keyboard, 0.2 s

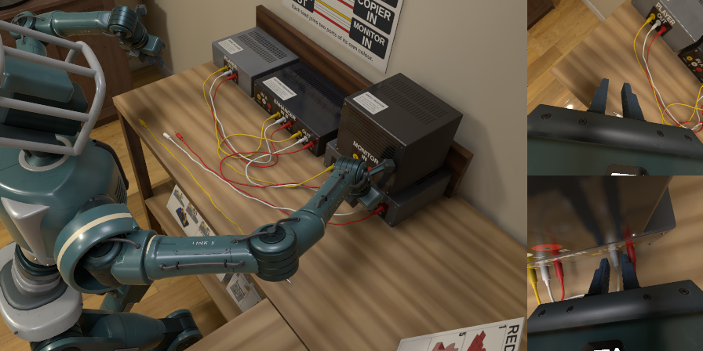R 287 943 781, 40 87 29, 57 2 -82, 19. L -303 789 1181, 18 86 47, 93 0 -36, 23. Base. Camera 993, 1 73 68, 100 -2 0

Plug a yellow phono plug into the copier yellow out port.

R> a15 r17 s12 e4
